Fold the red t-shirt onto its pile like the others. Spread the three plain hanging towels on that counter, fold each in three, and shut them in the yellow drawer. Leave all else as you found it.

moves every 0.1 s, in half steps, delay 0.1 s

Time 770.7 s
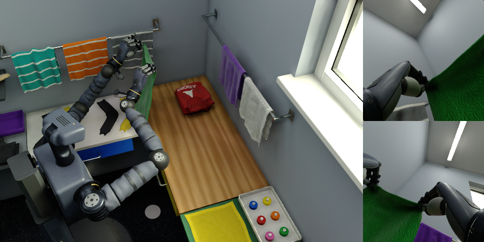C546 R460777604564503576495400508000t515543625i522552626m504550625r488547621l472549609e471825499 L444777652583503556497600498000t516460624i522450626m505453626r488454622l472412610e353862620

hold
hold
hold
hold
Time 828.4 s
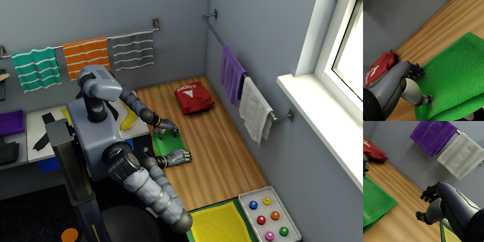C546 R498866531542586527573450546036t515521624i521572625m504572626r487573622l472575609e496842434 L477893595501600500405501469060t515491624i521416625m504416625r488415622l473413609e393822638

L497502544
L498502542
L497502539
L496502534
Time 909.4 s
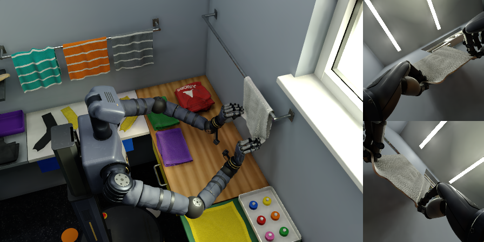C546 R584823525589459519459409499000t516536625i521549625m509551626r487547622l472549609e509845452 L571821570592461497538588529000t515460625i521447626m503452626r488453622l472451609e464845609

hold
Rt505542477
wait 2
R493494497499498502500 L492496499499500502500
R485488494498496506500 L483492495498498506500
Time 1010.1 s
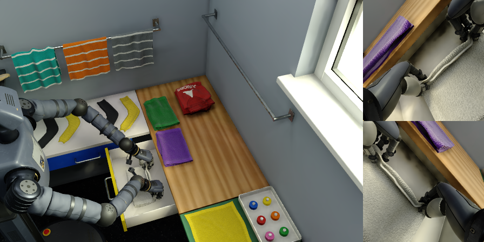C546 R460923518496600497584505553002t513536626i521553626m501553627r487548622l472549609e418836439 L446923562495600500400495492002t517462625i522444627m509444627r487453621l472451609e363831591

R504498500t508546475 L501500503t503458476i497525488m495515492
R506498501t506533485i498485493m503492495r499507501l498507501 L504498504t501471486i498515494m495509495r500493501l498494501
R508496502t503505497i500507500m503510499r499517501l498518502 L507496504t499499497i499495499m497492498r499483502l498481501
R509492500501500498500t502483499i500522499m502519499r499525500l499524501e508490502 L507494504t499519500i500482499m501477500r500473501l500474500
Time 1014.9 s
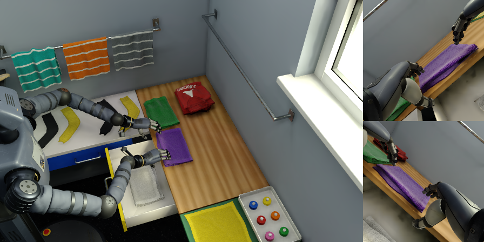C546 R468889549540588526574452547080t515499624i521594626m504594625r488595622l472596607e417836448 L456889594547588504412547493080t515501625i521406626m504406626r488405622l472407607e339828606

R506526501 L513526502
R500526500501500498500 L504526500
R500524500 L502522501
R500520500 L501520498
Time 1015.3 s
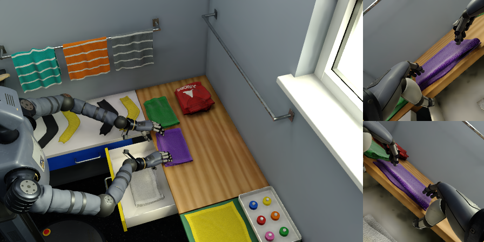C546 R469895549541587526574451547080t515499624i521594626m504594625r488595622l472596607e414838450 L459895595548588503413548493080t515501625i521406626m504406626r488405622l472407607e342833601

R500516500 L500518500
R500514500 L498516499
R500508500
L498504499
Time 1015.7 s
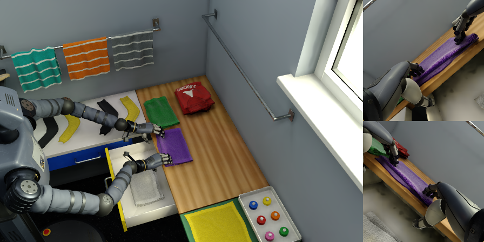C546 R470899549541587526574451547080t515499624i521594626m504595625r488595622l472596607e412840452 L459899594548588503413548493080t515501625i521406626m504406626r488405622l472407607e342837599

L500502500
R500502500
Rt500504500i500497500m500495500r500496500l500490503 Lt500497500i500504500m500504500r500504500l500508502
R501502498501500498500t500512500i500489500m500488500r500489500l500481503 L498500499502500496500t500489500i500511500m500512500r500512500l500518502
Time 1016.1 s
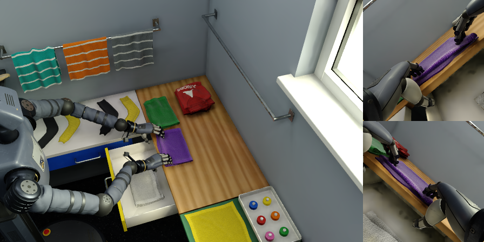C546 R469899549541587526574451547080t515499624i521594626m504595625r488595622l472596607e412840452 L459899594548588503413548493081t515501625i521405626m504405625r488405622l472407607e342837598

R501502498503500495500t500512500i500489500m500488500r500489500l500483502 L496500498502500492500t500489500i500511500r500512500
R501502498503500495500t500511500i500489500m500488500r500488500l500489500 L495502497502500492500t500489500i500511500m500512500r500512500l500512500
R501504498504500496500t500510500i500489500m500488500r500488500l500497500 L494504499501500494500t500490500i500512500m500512500r500512500l500504500
R501504498505500494500t500510500i500489500m500488500r500488500l500496500 L496504500501500494500t500490500i500512500m500512500r500512500l500503500
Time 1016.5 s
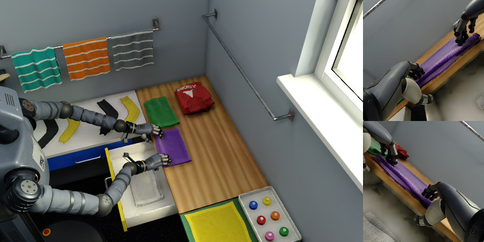C546 R470899549544585528572448546058t515512624i521585626m504584625r488583622l472576610e412841452 L459899594552585504415553494059t515489625i521415626m504416626r488417622l472425609e339842596

R501506498504502493500t500509500i500488500m500488500r500494500 L496504500501498494500t500490500i500512500m500512500r500505500
R502506496503502495500t500503499i500497499m500498499r500497499l500500499 L493506501499498493500t500497499i500503499m500503499r500504500l500499500
R502508496503500495500t501516496i499490498m500493498r500495499l500499500 L493506501500500491500t500493499i499505499m500505499r500505500l500502500
R500508496506500492500t500501499i500496499m500498499r500495500l500498500 L495504497501500489500t500493499i499506499m500505499r500506500l500503500
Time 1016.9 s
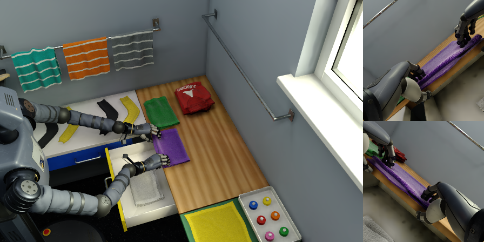C546 R470898550549582531569442544039t515522624i521576626m504576626r488574622l472573609e410842452 L458898594557582504418558494040t515480625i522425626m504425626r488426622l472427609e335847591

R496508494507502490500t501513497i499489498m500494499r500495500 L492506498502500487500
R495508493508502488500t499494502i500498500m499498500r500498500l501500500 L489504499501500485500m500504499r500504499l500502500e484550428
R494506495508502488500i500500501m499496500l500501500 L488506501501498485500t500495499i500504499m500504499r500504499l500502500e489548419
R494508495508500488500t500504500i500495500m500498500r500497500l500499500 L488508501503498486500t500496499m500504499r500504500l500502500
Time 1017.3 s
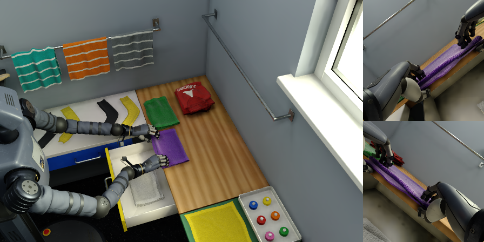C546 R470898549555576535564435541026t516532622i521572625m504573625r488571622l473571609e408844452 L457898593566575505425566495031t515475624i521429625m504428625r488431622l472430609e332857579

R494506495508500488500t502523493i499486497m500493498 L487508500503498486500t500496499i500504499m500504499
R496504496509502487500t500501500i500497500m500499500l500498500 L487506500501498485500t500504501i500501501m500501500r500498500l501496500
R494504495508502488500t499488502m500498500r500500499l500501500 L488504501500498487500t500500501r500501499l501500500
R496504496504500491500t499482504m500499501 L491504500501500489500t501493499i500504500m500503500l500501500
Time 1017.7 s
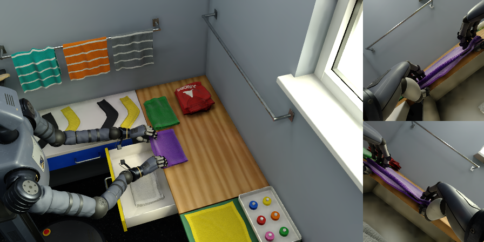C546 R468898549562567540557426536015t516539621i521568625m504570624r488569622l473570609e406846453 L454898593574567506433574495026t515471623i521430625m504430625r488432622l472431609e331864565

R497500496504500493500t500492502r500501499 L494500499502500492500t500503501i500501500m500501500r500498500l500498500
Rm500497500
Rt500501500 Lt499507501
Lm499501500
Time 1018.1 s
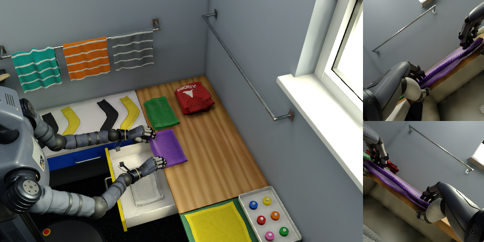C546 R468898548566563542553422534032t515523625i521570626m504570626r487570621l473572609e405847453 L453898593578563507437578496028t515473624i521430626m504430625r488430622l473429609e332865560

hold
Rt500506500i500494500m500494500r500497500l500496500 Lt500495500i500506500m500505500r500505500l500504500
R498498499r500496500l500495500 L498500499498500499500t500494500m500506500l500505500
R497498501503500499500t500506499i500493499m500493499r500496500l500495500 L496498498i500507500m500506500r500506500l500505500
R498498499t500505500i500492500m500493499r500496500l500495500 L496498498498500499500t500495500i500508499m500507499r500506500l500505500
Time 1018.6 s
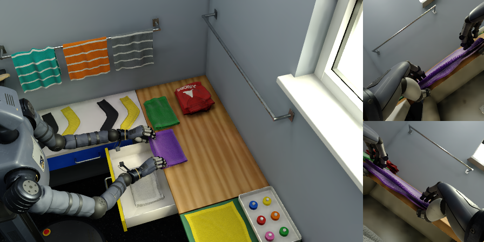C546 R468898549566563542553422534024t515528625i521567626m504567626r487568621l473568609e405847453 L453898593578562506438578495024t515472625i521433626m504433626r488433622l473431609e332865560

R496498498t500504500i500493500m500493499r500496500l500495500 L496498500t500496500i500508499m500507499r500506500l500506500
R496496498501500498500t500504500i500493499m500493499r500496500l500495500 L497496501501500498500t500495500i500508499m500507499r500506499l500506500
R496496498t500505500i500491499m500493499r500496500l500495500 L497496501501500498500t500495499i500507499m500506499r500506499l500506500
Rt500505500m500493499r500496500l500495500 L497498501t500495499i500508499m500506499r500506500l500506500
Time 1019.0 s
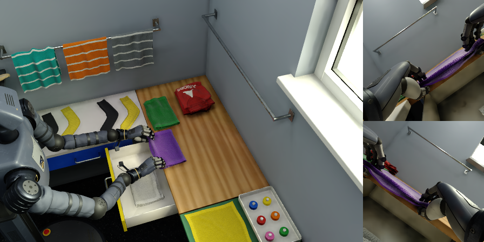C546 R467897548566561543552421533013t515533625i522561626m504562626r487563621l473562609e405847452 L452897592579562506439579495013t515467625i521439626m504439626r488440622l472438609e331865560

R499498497t500506500i499492499m500493499r500496500l500495500 L497498501t500495499i500507499m500506499r500505500l500506500
R499496497501500498500t500507499i499495498m500492498r500496500l500494500 L498496499499500497500t500496500i499508499m500506499r500505500l500506500
Rt500508499m500492498r500496500l500494500 L498496499t500497500i499503499m500507499r500506499l500506500
R498498499t500511497i499491498m500495498r500493500l500494500 Lt500499500m501507499r500506499l501505500
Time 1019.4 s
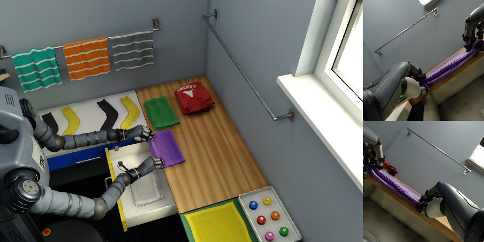C546 R466896548567561543551420532007t515535626i521558627m504558627r487558621l473555609e405847452 L452896592579561506440580495008t515466625i522443627m503443626r488445622l472446610e330865559

Rt502526489i499483494m501491495r500490500 L499498502m501508499r500506499
Rt505539480i498475489m501487493 Lm501508498
Rt506543476i497473487m501485492l500499500 Lt500494499i500503499m500504498
Rm501486493r502493497 Lt501478493i499511496m500507496
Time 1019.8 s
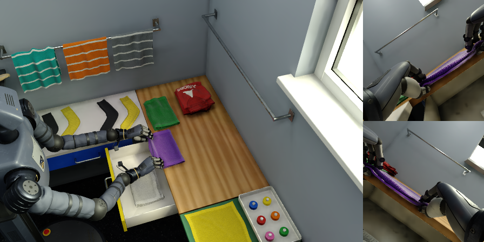C546 R466895548567560543551420532003t515538625i522556627m504556626r487551623l473550610e405847451 L452895592580560506440580495008t516468626i521443626m504446627r487451622l473451610e330865559

Rr502492496 Lt503464484i499518492m501511493
Lt505457477i498523489m501515492
Rr501495497 L499502502500500500500
hold
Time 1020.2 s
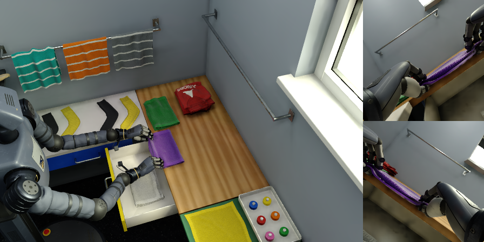C546 R466895548567560543551420532002t516539625i522556627m504556626r488548621l473549610e405847451 L452895592580560506440580495003t516463625i523445625m502446627r487451622l473451610e330865559

Rm501486493 Li497523489
R503500499
R501494498 L499498502499500502500
R500488500498500504500r500497499e512492490 L499490502500500504500
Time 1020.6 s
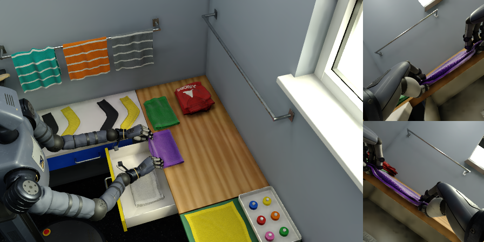C546 R466895548567560543551420532002t516539625i523556627m504556626r488547621l473549610e405847451 L452895592580560506440580495002t515463625i521444626m500446627r487451622l473451610e330866559

R502482501497502505500i496473487e515490487 L499482502501500507500
R501474498496502504500 L497474501499498506500
R499466497496500504500r501498499 L497466501499498506500
R501458498496500507500 L502458501501500507500
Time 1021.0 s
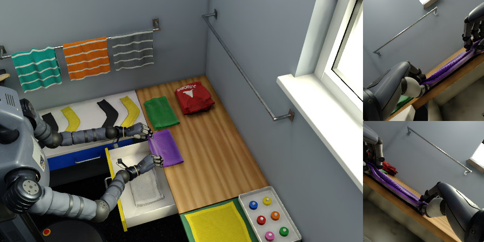C546 R466891548565564541554423534002t516539625i523556627m504555626r488545620l473549610e408846448 L451891592577564506436577495002t515463624i520444626m501447626r487452622l473451610e326865565

R504456500493500510500 L504450500501502512500
R504452500491500513500 L504446500498502517500
R504448502490500515500 L502448501497500519500
R501448503490500515500e529470492 L499452502497498519500
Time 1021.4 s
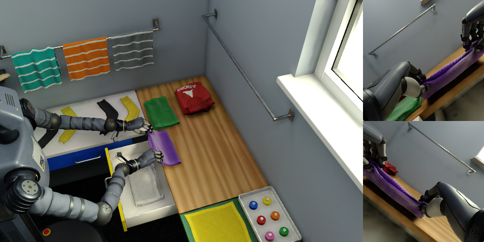C546 R466881548559571537560430538002t516539625i522556627m504555626r489545620l473549610e412843443 L452880592570571505429570495002t515463625i520444626m501447626r487452621l473451610e323853587

R502454501491500513500e527468495 L499456502498498517500r500501500
R502460501493500510500e521474497 L499462502500500513500
R500476500496500507500 L499478502498502508500
L499492502
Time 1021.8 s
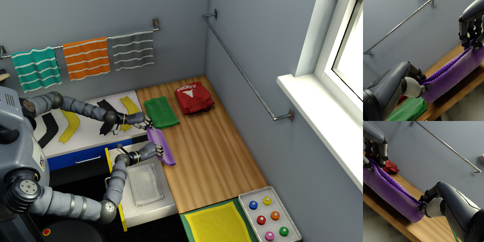C546 R466872548552578533566438542002t516539625i522556627m504555626r489544620l473549610e417837442 L452872592562578505422562494002t515463625i520445626m501448626r487453622l473451610e327832606

hold
hold
hold
R501488498499500502500 L500486500501498503500
R501476498496500504500 L498474499501498507500
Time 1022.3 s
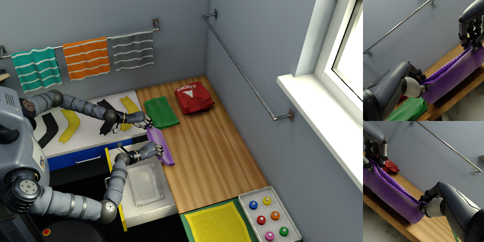C546 R466872548552579533567439542002t516539625i522556627m504555626r489544620l473549610e418836442 L452872592561579504421562494002t515463625i520445626m501448626r487453622l473451610e327830607

R499468497495500506500 L496468498500500509500
R496468496495502506500 L496468496500500509500
R494468495496502509500 L496468496499500511500
R495468493496500509500 L492468494499500511500
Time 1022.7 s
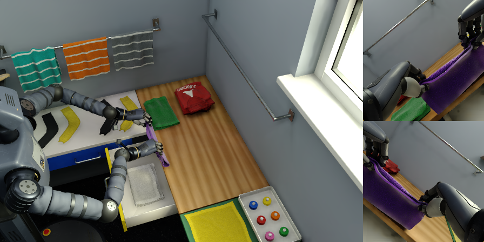C546 R466866548548582530569443544002t516539625i522556627m504555626r489544620l473549610e420833442 L451866591557582505418557494002t515463625i520445626m501448626r487453622l473451610e329822612

R492474489494500508500 L491474491499500511500
R489482486493500510500e512480493 L488482488498500513500t505459477
R484490483493500510500e512482490 L483490485500500513500
R478498478493500510500 L478496478500500513500
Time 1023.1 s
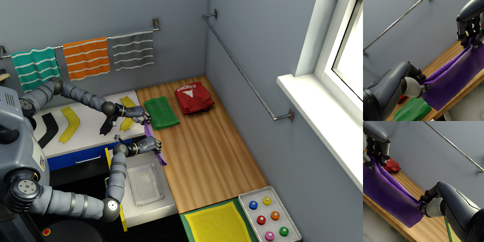C546 R463860546542587527573450546002t516539625i522556627m504555626r489544620l473549610e423829440 L449860589550587504414550493002t515463625i520445625m501448626r487453622l473451610e331814615

R470502470492500512500 L469500469498500513500
R464500460492500512500 L461500461498500513500
R458502455492500512500 L458502455499500515500
R457504452492500512500e502498463 L457504452499500515500e500488504
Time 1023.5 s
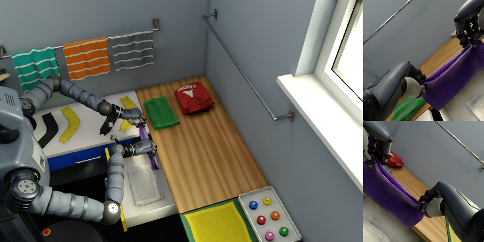C546 R457860539535591522577459549002t516539625i522556627m504554626r489544620l473549610e424828435 L442860583541591503409541493002t515463625i520445625m501448626r487453622l473451610e329811616

R462506450492500512500e502496463 L461506452499500515500
R467508450491500513500e500496464 L466506452499500515500
R470512447490500515500e499498462 L470512447499500515500
R474518445491500513500e498498459 L474518445498500517500
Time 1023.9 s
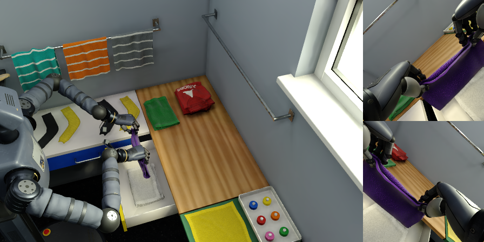C546 R447862528526595516580469551001t516539625i522556627m504554626r489544620l473549610e424828427 L433862572530595503405530493002t515463625i520445625m501448626r487453621l473451610e330810616

R478524445491502513500 L477522446498500517500
R481526448490502515500 L481524448499500515500
R482528455491500513500 L482528455499500515500
R484530465491500513500 L484530465499500515500
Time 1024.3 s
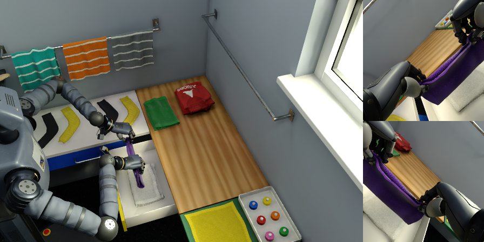C546 R442866517516598510583481552001t516538625i522555627m504554626r489544619l473549610e423828418 L427866560519598502402519493001t515463625i520445625m501448626r487453621l473451610e336813614

R486532475492500512500 L486532475499500515500
R489532481493500510500 L486534482498498513500
R489534486494500508500 L490534488500498509500
R492536489495500506500 L491534491500500509500
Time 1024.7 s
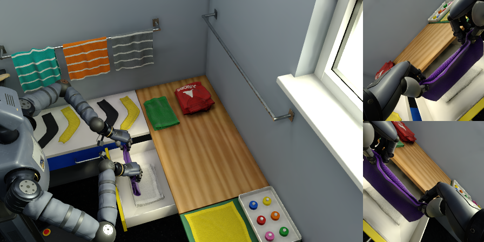C546 R438873510508600505584491554001t516538625i522555627m504554626r489544619l473549610e421829414 L423873553508600501401508492001t515463625i520445625m501448626r487453621l473451610e341817611

R493538492495500506500 L493536492499500506500
R495536493495502506500e496504500 L496536496499500506500
R496534496497500505500e497504501 L496532498499500506500
R497528496498500504500e497506501 L498528499500500504500
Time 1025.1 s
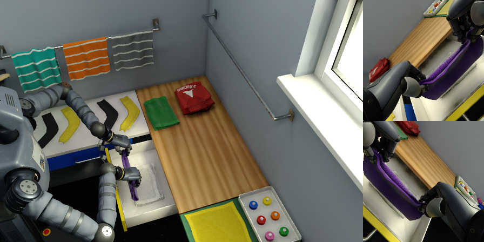C546 R436881508503600501584497553001t516538625i522555627m504554625r489544619l473549610e420831413 L421881551502600501400502493001t515463625i520445625m501448626r487453621l473451610e342820609

R499518497 L498518499
hold
hold
hold
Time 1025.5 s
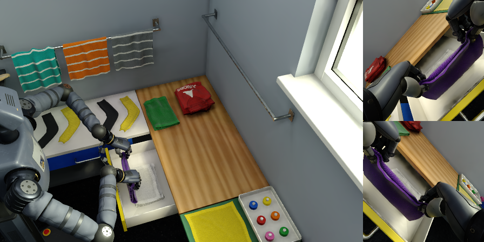C546 R435885508501600500584499554001t516538625i522555627m504554625r489544619l473549610e419832413 L421885551500600500400500493001t515463625i520445625m501448626r487453621l473451610e342821609

hold
hold
hold
hold
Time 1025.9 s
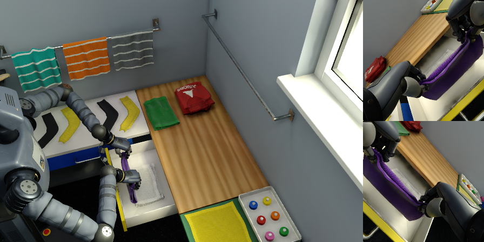C546 R435885508501600500584499554001t516538625i522555627m504554625r489544619l473549610e419832413 L420885551500600500400500493001t515463625i520445625m501448626r487453621l473451610e342821609

hold
hold
hold
hold
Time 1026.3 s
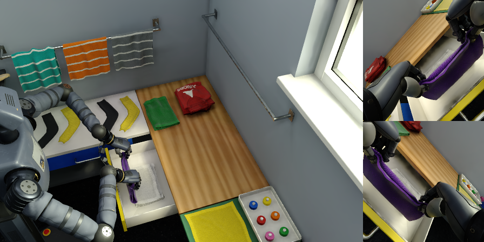C546 R435885508501600500584499554001t516538625i522555627m504554625r489544619l473549610e419832413 L420885551500600500400500493001t515463625i520445625m501448626r487453621l473451610e342821609

hold
hold
hold
hold
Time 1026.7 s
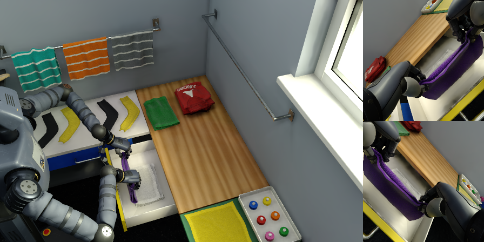C546 R435885508501600500584499554001t516538625i522555627m504554625r489544619l473549610e419832413 L420885551500600500400500493001t515463625i520445625m501448626r487453621l473451610e342821609

hold
hold
R504510502 L503508504500498500500
R504518504499500502500 L504518504
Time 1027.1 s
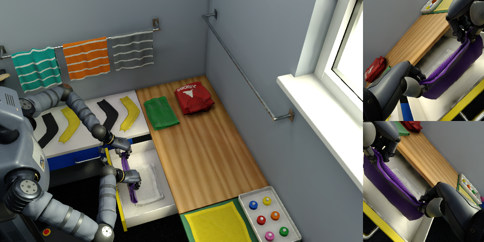C546 R435885508501600500584499554001t516538625i522555627m504554625r489544619l473549610e419832413 L420885551500600500400500493001t515463625i520445625m501448626r487453621l473451610e342821609

R506524505 L506524505
R509526504 L510526507
R511528505 L514526507e510504494
R515528505 L517526506
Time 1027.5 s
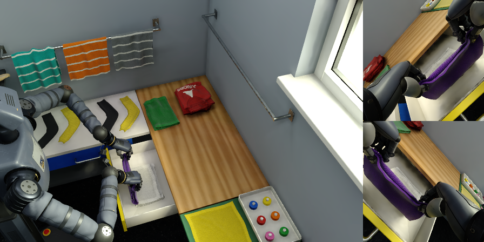C546 R436889509500600500584500554001t516538625i522555626m504554625r489544619l473549610e419834414 L422889552500600500400500492001t515463625i520445625m501448626r487453621l473451610e343823608

R523526507i496474488 L522526509
R529524510 L529526510
R532524511 L532524511
R537524511t505543476i496474488 L536522513
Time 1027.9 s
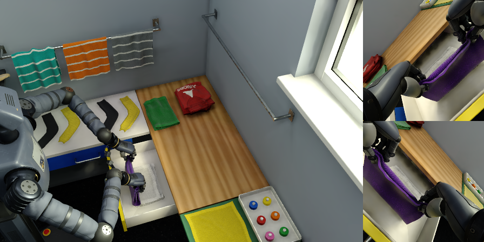C546 R440895510500600500584500554001t516538625i522555627m504554625r489544619l473549610e418835416 L426895553500600500400500492001t515463625i520445625m501448626r487453621l473451610e345825606

R537526511 L536524513
R535528511 L534528512
R533530510i496474487 L532530511
R530528511m501488494e504498524 L530528511
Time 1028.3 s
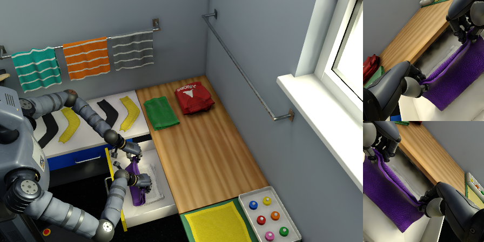C546 R448901513500600500584500554001t516538625i522554627m504553625r489544619l473549610e418836420 L433901556500600500400500492001t515463625i520445625m501448626r487453621l473451610e349827603

R527526509 L527524509
R523520507 L522522509
R512514504 L513514506
hold
